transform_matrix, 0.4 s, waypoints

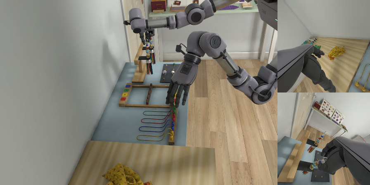R 624 -399 276, 0 1 -100, -57 -82 -1, 24, tips 15 27 124, 22 66 125, 5 66 125, -11 40 66, -27 38 59. L 560 266 330, 9 0 -100, -67 -74 -6, 96, tips 15 12 123, 26 -105 124, 5 -106 125, -16 -106 122, -40 -102 103. Base. Camera 712 1066 934, 0 -82 -58, -99 8 -11
right matrix: 0.824 -0.566 0.001 0.624 -0.566 -0.824 0.007 -0.399 -0.003 -0.006 -1.000 0.276; gripper: 0.024; thumb: 0.015 0.027 0.124; index: 0.022 0.066 0.125; middle: 0.005 0.066 0.125; ring: -0.011 0.040 0.066; little: -0.027 0.038 0.059
left matrix: 0.732 -0.674 0.093 0.560 -0.678 -0.735 0.003 0.266 0.066 -0.065 -0.996 0.330; gripper: 0.096; thumb: 0.015 0.012 0.123; index: 0.026 -0.105 0.124; middle: 0.005 -0.106 0.125; ring: -0.016 -0.106 0.122; little: -0.040 -0.102 0.103
base: 0.000 0.000 0.000

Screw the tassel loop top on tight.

right matrix: 0.959 -0.283 0.000 0.622 -0.283 -0.959 0.000 -0.397 0.000 0.000 -1.000 0.276; ring: -0.012 0.040 0.065
